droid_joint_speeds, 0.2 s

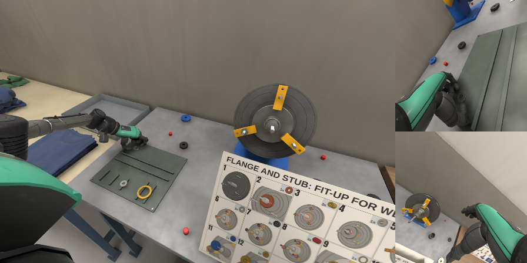R joints 126 35 -72 81 -95 106 -136, 473 -152 594, 0 0 -100, 100 0 0, 96, tips 15 -12 123, 21 106 124, 4 106 125, -13 107 122, -28 104 102. L joints 58 69 -88 51 145 -49 -87, 458 534 -5, 0 0 -100, -77 64 0, 21, tips 16 -22 106, 17 -72 107, 6 -44 74, -10 -40 66, -21 -39 60. Torso joints 364. Base. Head 26 39. Camera 88 36 565, 68 33 -65, 43 -90 -1

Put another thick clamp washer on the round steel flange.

[0.00, 0.00, 0.00, 0.00, 0.00, 0.00, 0.00, 0.00, 0.000, 0.000, 0.000, 0.000, 0.000, 0.000, 0.000, 0.000, 0.000, 0.000, 0.000, 0.000, 0.000, 0.000, 0.000, 0.00, 0.00, 0.00, 0.00, 0.00, 0.00, 0.00, 0.82, 0.004, -0.018, -0.001, 0.002, 0.018, 0.001, 0.000, 0.000, 0.000, 0.000, 0.000, 0.000, 0.000, 0.000, 0.000, 0.000, 0.000, 0.000, 0.00, 0.00, 0.00]
